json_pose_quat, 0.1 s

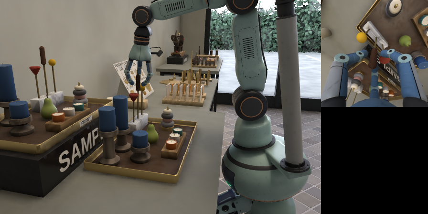R 394 -102 220, 10 -9 -99, 5 99 -9, 35, tips 0 -26 146, 22 12 147, -21 13 146. Base. Camera 391 941 428, -8 -95 -29, -100 8 1
{"arm": {"position": [0.394, -0.102, 0.220], "rotation": [0.052, 0.023, 0.997, -0.044], "gripper": 0.035, "thumb": [0.000, -0.026, 0.146], "index": [0.022, 0.012, 0.147], "middle": [-0.021, 0.013, 0.146]}, "base": [0.000, 0.000, 0.000]}

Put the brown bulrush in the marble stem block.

{"arm": {"position": [0.394, -0.102, 0.241], "gripper": 0.055, "thumb": [0.000, -0.036, 0.146], "index": [0.031, 0.018, 0.146], "middle": [-0.031, 0.018, 0.146]}}
